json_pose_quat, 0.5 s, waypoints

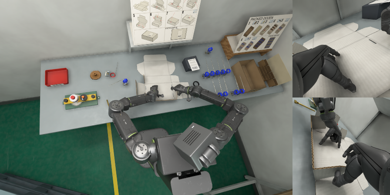R 463 -152 62, 3 24 -97, 68 70 20, 27, tips 13 12 91, 13 67 91, 5 37 62, -8 34 55, -18 33 50. L 507 -26 10, -4 -41 -91, -99 11 0, 64, tips 14 13 102, 13 -89 104, 6 -37 62, -9 -34 56, -18 -33 50. Base. Camera 142 246 1133, 27 -14 -95, -16 -98 9
{"right": {"position": [0.463, -0.152, 0.062], "rotation": [0.029, -0.365, -0.923, -0.120], "gripper": 0.027, "thumb": [0.013, 0.012, 0.091], "index": [0.013, 0.067, 0.091], "middle": [0.005, 0.037, 0.062], "ring": [-0.008, 0.034, 0.055], "little": [-0.018, 0.033, 0.050]}, "left": {"position": [0.507, -0.026, 0.010], "rotation": [0.155, 0.653, -0.727, 0.142], "gripper": 0.064, "thumb": [0.014, 0.013, 0.102], "index": [0.013, -0.089, 0.104], "middle": [0.006, -0.037, 0.062], "ring": [-0.009, -0.034, 0.056], "little": [-0.018, -0.033, 0.050]}, "base": [0.000, 0.000, 0.000]}

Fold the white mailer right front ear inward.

{"right": {"position": [0.469, -0.128, 0.060], "rotation": [0.028, -0.366, -0.922, -0.121], "middle": [0.005, 0.037, 0.063], "little": [-0.018, 0.033, 0.049]}, "left": {"position": [0.508, -0.026, 0.000], "rotation": [0.153, 0.654, -0.727, 0.142], "gripper": 0.048, "thumb": [0.007, 0.002, 0.104], "index": [0.011, -0.090, 0.103], "middle": [0.006, -0.037, 0.061], "ring": [-0.009, -0.034, 0.055], "little": [-0.018, -0.032, 0.050]}}
